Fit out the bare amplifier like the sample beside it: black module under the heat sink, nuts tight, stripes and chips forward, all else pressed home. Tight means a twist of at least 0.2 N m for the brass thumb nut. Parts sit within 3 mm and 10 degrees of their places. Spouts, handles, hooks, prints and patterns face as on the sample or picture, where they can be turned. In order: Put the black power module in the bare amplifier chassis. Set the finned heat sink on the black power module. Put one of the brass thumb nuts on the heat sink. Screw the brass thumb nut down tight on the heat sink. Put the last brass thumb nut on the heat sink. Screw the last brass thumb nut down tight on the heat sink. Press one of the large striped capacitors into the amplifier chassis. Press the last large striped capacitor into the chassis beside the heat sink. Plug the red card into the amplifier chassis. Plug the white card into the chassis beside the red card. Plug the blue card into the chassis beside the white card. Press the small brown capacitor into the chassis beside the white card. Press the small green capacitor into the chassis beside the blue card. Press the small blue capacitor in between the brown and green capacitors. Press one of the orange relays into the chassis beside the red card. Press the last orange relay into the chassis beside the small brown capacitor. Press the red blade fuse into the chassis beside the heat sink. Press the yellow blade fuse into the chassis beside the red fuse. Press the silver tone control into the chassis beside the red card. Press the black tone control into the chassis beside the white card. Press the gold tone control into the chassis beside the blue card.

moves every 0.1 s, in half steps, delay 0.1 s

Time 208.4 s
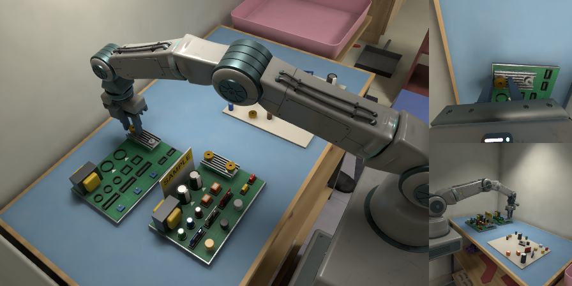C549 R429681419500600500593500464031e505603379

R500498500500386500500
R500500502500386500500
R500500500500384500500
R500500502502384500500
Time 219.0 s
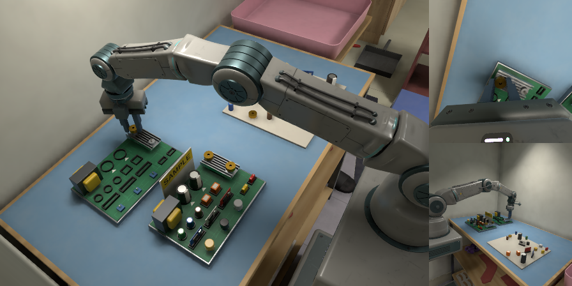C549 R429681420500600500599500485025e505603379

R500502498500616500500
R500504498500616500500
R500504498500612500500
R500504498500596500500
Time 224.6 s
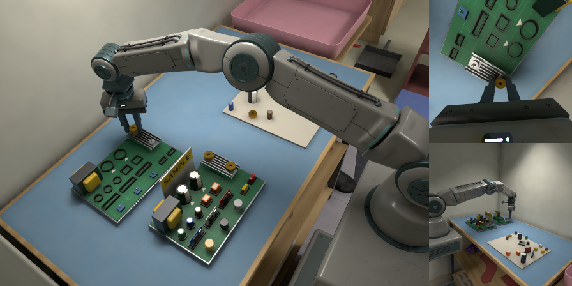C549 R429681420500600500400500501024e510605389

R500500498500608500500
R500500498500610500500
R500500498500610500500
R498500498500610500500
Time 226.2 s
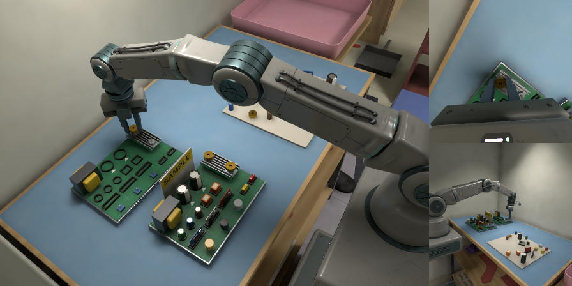C549 R429681420500600500600500507024e505604379

R500502498500610500500
R500502498500608500500
R500502498500598500500
R500502498500584500500
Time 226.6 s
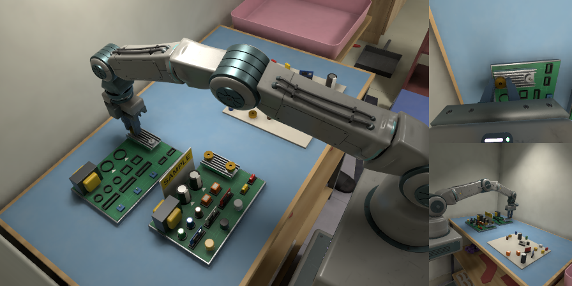C549 R429681420500600500577500436024e504604377

R500502498500566500500
R500502498500550500500
R500502498500538502500
R500502498500528500500
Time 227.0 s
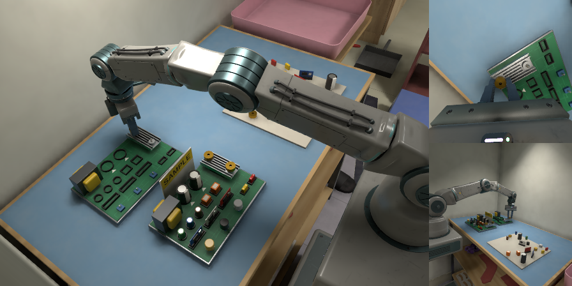C549 R429681420500600500543500410024e503605376

R502502498500516500500
hold
hold
R500500500500500500500
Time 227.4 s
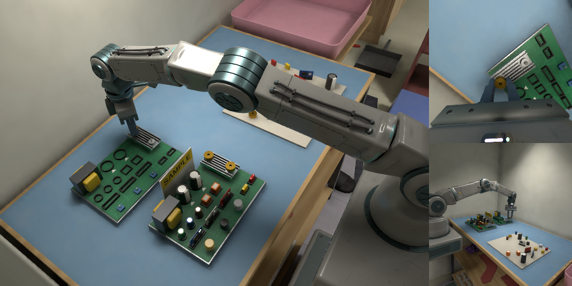C549 R429681420500600500535500406024e503604375

hold
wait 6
R500500500500500500510
R500500500500500500508
hold
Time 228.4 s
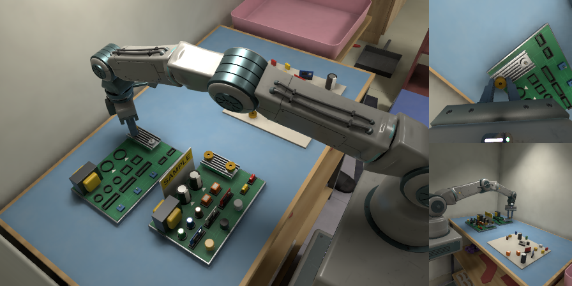C549 R429681420500600500535500406034e503605375

R502492500500498500500
R506480499500494500500
R514470501500480500500
R527466505500462500500
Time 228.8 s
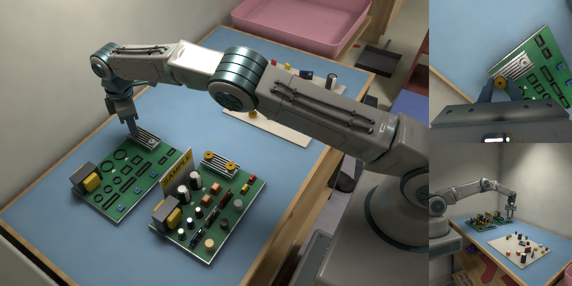C549 R429680420500600500537500407032e503603375

R541472511500444500500
R549482511500430500500
R553494512500424500500
R553498512500422500500
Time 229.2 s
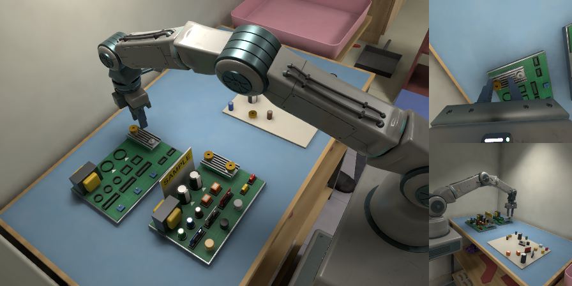C549 R437674421500600500567501426032e508592375

R553498512500422500500
R554498514500422498504
R556500514500420498500
R556500514500420500500
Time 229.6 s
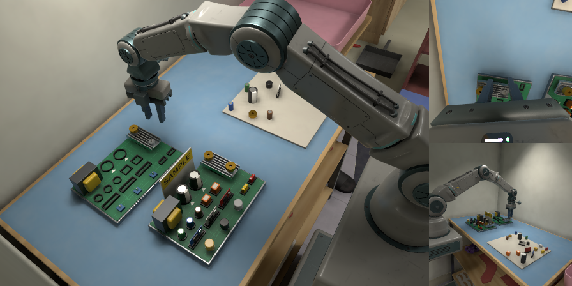C549 R448674423499600500596501471032e515582378

R553498512500422500500
R553498512500422500500
R553500512500422498500
R554500514500422500500
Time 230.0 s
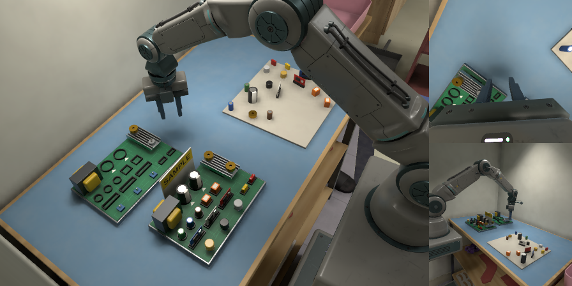C549 R459674426500600500597500526036e523574382

R553500512500422500500
R553500512500420500500
R553498512500420498500
R554500514500422498500
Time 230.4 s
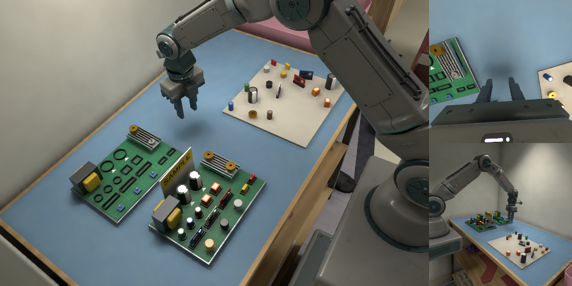C549 R470674428499600500568500573036e531569386

R554500514500422500500
R555502512500422500500
R555502512500422500500
R553502512500422500500
